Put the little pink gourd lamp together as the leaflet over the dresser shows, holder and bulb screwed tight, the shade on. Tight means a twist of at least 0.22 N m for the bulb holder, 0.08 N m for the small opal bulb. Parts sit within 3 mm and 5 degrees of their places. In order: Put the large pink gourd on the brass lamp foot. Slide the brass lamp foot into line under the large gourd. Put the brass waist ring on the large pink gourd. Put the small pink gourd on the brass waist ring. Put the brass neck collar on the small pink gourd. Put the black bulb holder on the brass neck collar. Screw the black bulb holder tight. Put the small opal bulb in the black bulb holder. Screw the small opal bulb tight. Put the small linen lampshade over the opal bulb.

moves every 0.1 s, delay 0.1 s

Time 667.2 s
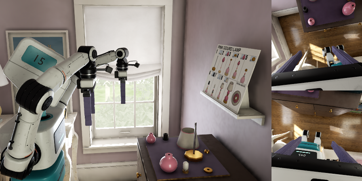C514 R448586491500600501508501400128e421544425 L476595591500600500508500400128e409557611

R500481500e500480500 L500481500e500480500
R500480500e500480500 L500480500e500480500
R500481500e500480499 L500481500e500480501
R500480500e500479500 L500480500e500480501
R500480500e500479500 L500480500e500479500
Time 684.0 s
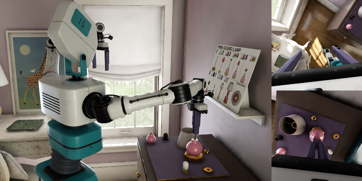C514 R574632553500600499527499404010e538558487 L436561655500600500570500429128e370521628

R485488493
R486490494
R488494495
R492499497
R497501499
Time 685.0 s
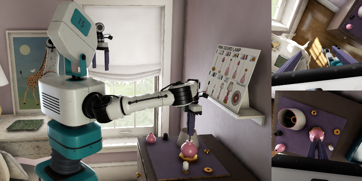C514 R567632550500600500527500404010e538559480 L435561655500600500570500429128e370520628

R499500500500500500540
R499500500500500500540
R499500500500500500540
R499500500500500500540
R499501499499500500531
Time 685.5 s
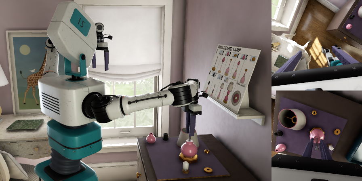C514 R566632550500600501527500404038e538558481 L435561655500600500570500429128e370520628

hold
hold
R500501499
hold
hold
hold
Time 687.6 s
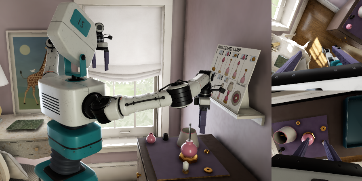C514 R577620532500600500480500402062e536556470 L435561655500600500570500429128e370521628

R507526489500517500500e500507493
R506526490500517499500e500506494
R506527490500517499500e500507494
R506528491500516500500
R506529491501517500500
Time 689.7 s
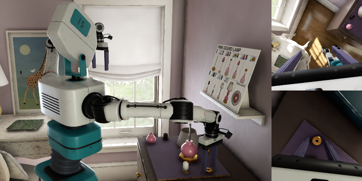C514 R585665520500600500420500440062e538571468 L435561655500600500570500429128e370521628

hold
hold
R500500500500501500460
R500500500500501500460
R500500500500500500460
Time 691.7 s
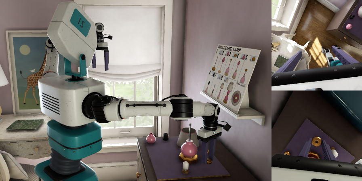C514 R583653522500600500420500440042e537567466 L435561655500600500570500429128e370521628

R490450517
R488451519
R487452520
R486454522e498479515
R485458525
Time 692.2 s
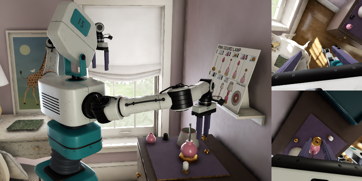C514 R577626532500600500420500440042e536558469 L435561655500600500570500429128e370521628

R483464527
R483477527
R484490525
R488502520
R492508514
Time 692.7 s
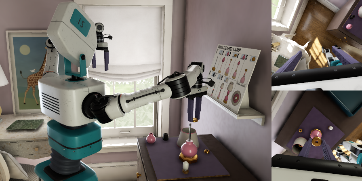C514 R568610546500600500420500440042e535549479 L435561655500600500570500429128e370521628

R496507507
hold
hold
hold
R500506500
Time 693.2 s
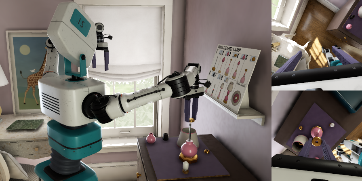C514 R566613550500600500420500440042e536550482 L435561655500600500570500428128e370521628

R500512499
R500515499
R501517500
R500527500e502506499
R500536500
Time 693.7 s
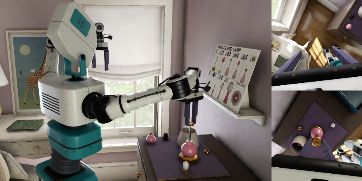C514 R566619550500600500420500440042e537552481 L435561654500600500570500429128e370521628

R500540500
R500538500
R500529500
R500519500
R500509500
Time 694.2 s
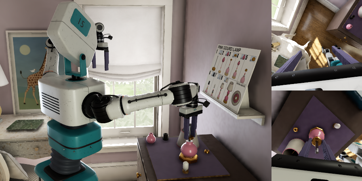C514 R566638550500600500420500440042e538559481 L435561655500600500570500429128e370520628

hold
hold
R500500500500500500520
hold
hold
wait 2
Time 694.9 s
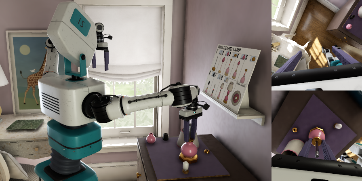C514 R566640550500600500420500440053e539560481 L435561655500600500570500429128e370520628

hold
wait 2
R500490500
R500478500
R500465500
R500458500e495482500
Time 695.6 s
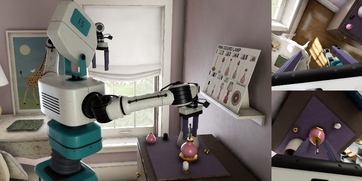C514 R566636550500600500420500440062e538558481 L435561655500600500570500429128e370520628

R500458500
R499463501
R498473502
R495483505
R487494513
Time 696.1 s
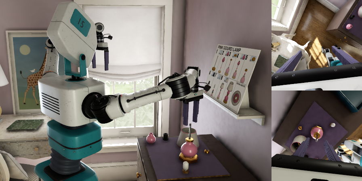C514 R566616550500600500420500440062e536551481 L435561655500600500570500428128e370521628

R480503521500500500486
R473513527
R469519531
R467523532e499500526
R467523532
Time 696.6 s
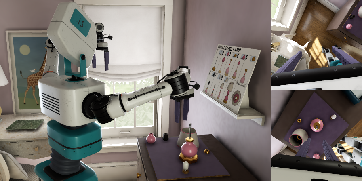C514 R554619562500600500420500440048e536550490 L435561655500600500570500429128e370521628

R468524532
R468525532
R468525532
R468525532
R468524532e490507535
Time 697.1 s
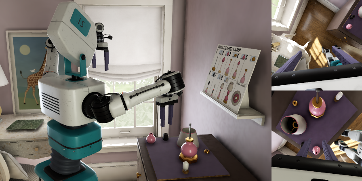C514 R539631578500600500420500440048e534552506 L435561655500600500570500429128e370520628

R469523531
R472521528
R476518524
R482512518
R488508513
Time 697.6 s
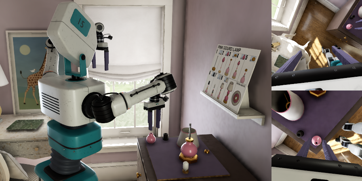C514 R521644596500600499420500440048e529557524 L435561655500600500570500429128e370521628

R494504507
hold
hold
hold
hold
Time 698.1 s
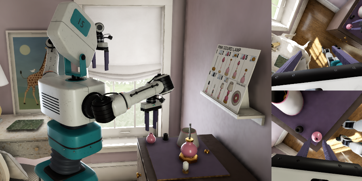C514 R518646600500600500420500440048e527559528 L435561655500600500570500428128e370521628

R501509499
R502518498
R501520498
R501515500
R500509500
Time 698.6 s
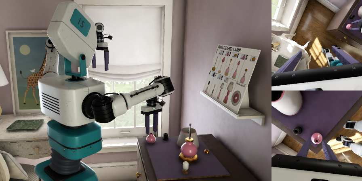C514 R518652599500600500420500440048e527562528 L435561655500600500570500429128e370521628

hold
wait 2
R500500500500500500460
R500500500500500500460
R500500500500500500460
hold
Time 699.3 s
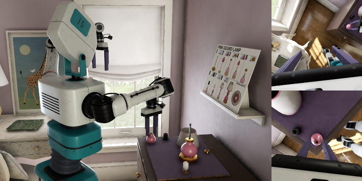C514 R518655599500600500420500440048e528563529 L435561655500600500570500429128e370521628

R500500500500500500460
R500500500500500500473
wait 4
R501490499
R504480496
R510471491
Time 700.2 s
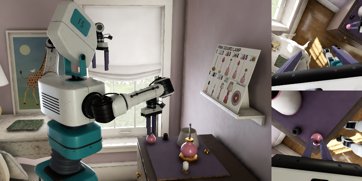C514 R518654599500600500420500440027e528562528 L435561655500600500570500429128e370521628

R516465485e506480481
R520462480e507478476
R523463477
R525464475
R526465474
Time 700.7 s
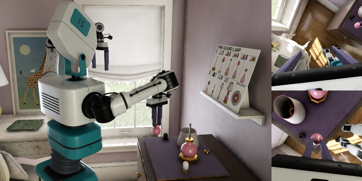C514 R527635590500600501420500440027e531552516 L435561655500600500570500429128e370520628

R526467474
R527468473
R528468473
R528469472
R529471471e500491477
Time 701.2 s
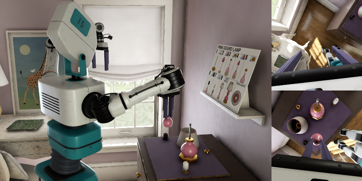C514 R542617575500600501420500440027e534547500 L435561655500600500570500429128e370521628

R530472471
R530474471
R530477471
R528483472
R524489476
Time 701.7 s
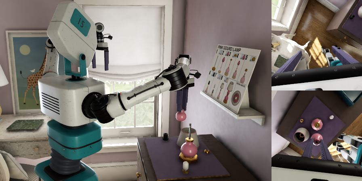C514 R556603561500600501420500440027e534544488 L435561655500600500570500429128e370521628

R518496482
R513501488
R507502494
hold
hold
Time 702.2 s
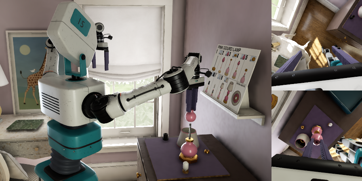C514 R566600550500600500420500440027e534546483 L435561655500600500570500429128e370521628

hold
R499505500
R500511499
R500513499
R500514500e500501498
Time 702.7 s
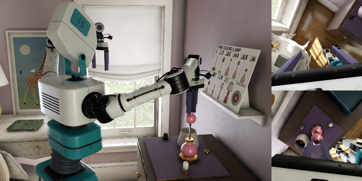C514 R566603550500600500420500440027e535547483 L435561655500600500570500429128e370520628

R500523500
R500531500
R500536500
R500535500
R500527500
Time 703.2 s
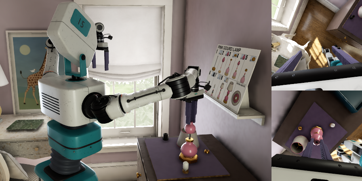C514 R566618550500600500420500440027e536551481 L435561654500600500570500428128e370521628

R500518501
R500509501
hold
hold
R500499501500500500521
hold
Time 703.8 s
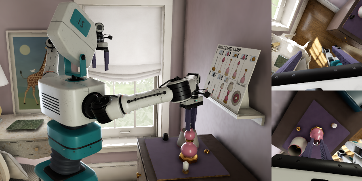C514 R566625550500600500420500440027e537554481 L435561654500600500570500429128e370521628

hold
R500500500
hold
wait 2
R500490500
R500479500
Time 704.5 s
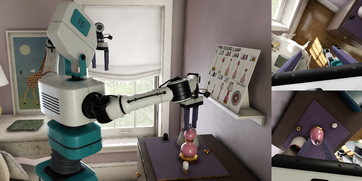C514 R566625550500600500420500440048e537554481 L435561655500600500570500429128e370521628

R500476499
R502481496500499500500
R509489487499496499500
R515499479498493499503
R519512477498491499500e500504489
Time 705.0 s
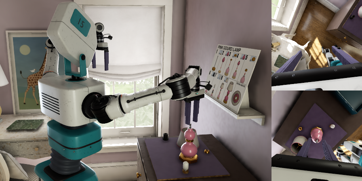C514 R568615547501600500422500438048e536552480 L435561655500600500570500429128e370521628

R520523480498489498500
R520533490497486497500
R519541499497484496500
R517542509497483496500
R517540516497482495500
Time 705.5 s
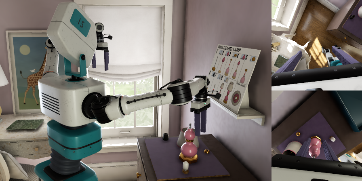C514 R578629540505600496438500421051e537557478 L435561654500600500570500429128e370521628

R517536522498482495500
R517533526499483495500
R518531532499483495500
R519528537499483495500
R518523538500485495500
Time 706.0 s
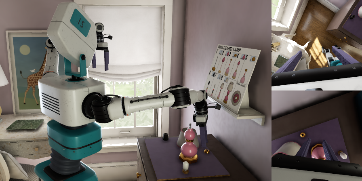C514 R588649552515599494467499405051e540566493 L435561654500600500570500429128e370521628

R516518534500488496500
R513511527500492497500
R509506520501495498500
R505503510
R502501503
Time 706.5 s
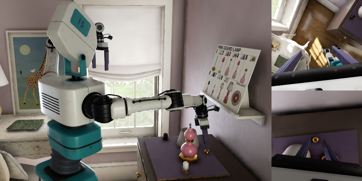C514 R596657567521598496486499401051e536575512 L435561655500600500570500429128e370521628

hold
hold
R501509500
R501519499
R500521499
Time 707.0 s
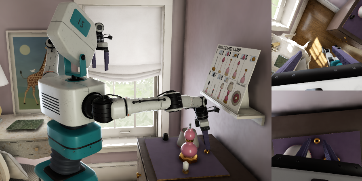C514 R597661568521598497487500401051e536576513 L435561655500600500570500429128e370521628

R501516500
R500509500
hold
hold
R500500500500500500460
R500500500500500500460
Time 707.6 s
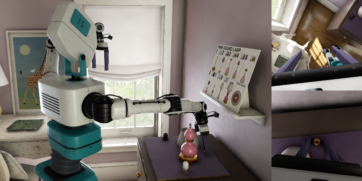C514 R597666568522598498487500401051e535580514 L435561655500600500570500429128e370521628

R500500500500500500460
hold
R500500500500500500464
hold
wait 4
R499490499
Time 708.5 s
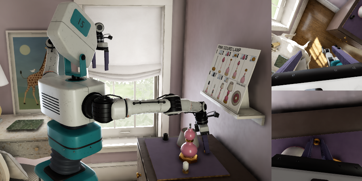C514 R597666568522598498487500401029e535580514 L435561655500600500570500429128e370521628

R497478498
R494464496e505473486
R489456493
R487451491
R485450490
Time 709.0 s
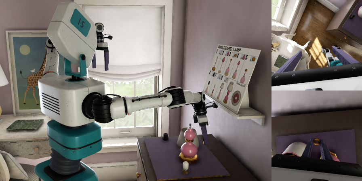C514 R593650566522597498487501401029e538569508 L435561655500600500570500429128e370521628

R483450489
R482451488
R480451487
R478453486
R475457485e494477479
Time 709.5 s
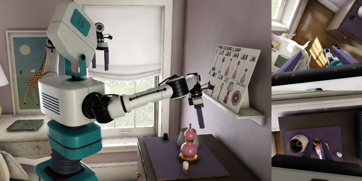C514 R585625560522597498487501401029e537555494 L435561655500600500570500429128e370521628

R473463484
R473476484
R475490484499500501500
R481502488
R487508492
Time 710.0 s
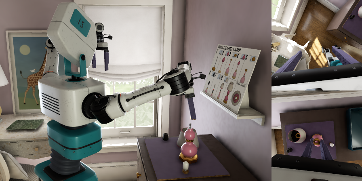C514 R570610552522597498488501401029e535547482 L435561654500600500570500429128e370521628

R493507496
hold
hold
hold
R499505499
R499511499
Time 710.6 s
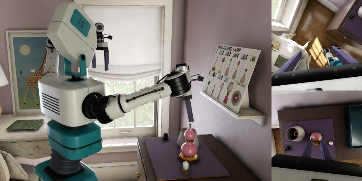C514 R567612550521598497487500401029e535548479 L435561655500600500570500429128e370521628

R500514499
R500515500
R500516500
R500515500
R500509500
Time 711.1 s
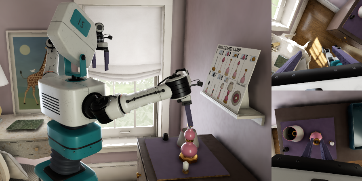C514 R567619550521598497487500401029e536551479 L435561655500600500570500429128e370521628

hold
hold
R500500500500500500522
hold
hold
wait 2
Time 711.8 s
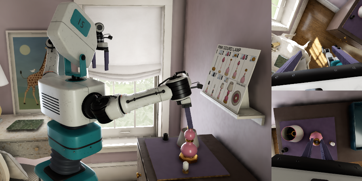C514 R567622550521598497487500401033e536552478 L435561655500600500570500429128e370521628

hold
hold
hold
R500490500
R500479500
R499474503e496487504
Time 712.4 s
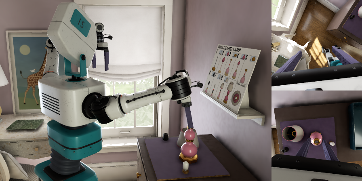C514 R567619550521598497487500401051e536551478 L435561655500600500570500429128e370521628

R496475508500500501500
R492484518
R489496527500500502500
R485509536500500503500
R482518542500500504500
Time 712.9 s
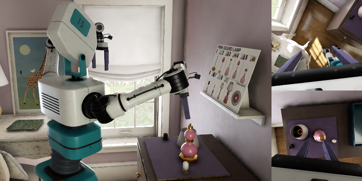C514 R563611559519598498487500401051e534546486 L435561655500600500570500429128e370521628

R481524543501500504500
R481527542501500504500
R482529540501500504500e495512538
R483530540502500505500e494515538
R483532539502500505500e492517537
